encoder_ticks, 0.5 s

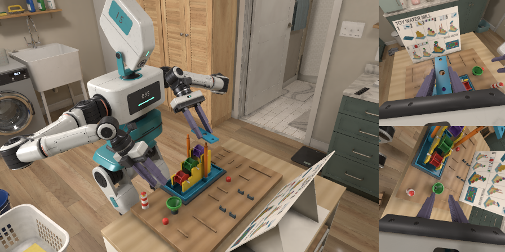R joints 97 81 -80 124 -86 72 -56, 453 -277 180, 44 29 -85, 86 11 49, 42. L joints 90 12 -65 114 -126 104 72, 486 -36 265, 68 -21 -70, -28 -96 1, 39. Torso joints 323. Camera 986 -792 832, -52 69 -51, 81 59 -3
3149,2969,1137,3462,1073,2862,1409,42,3074,2186,1310,3344,610,3229,2869,39,323

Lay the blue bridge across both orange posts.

3086,3025,1095,3440,1096,2734,1543,42,3156,2133,1214,3368,665,3287,3093,29,324
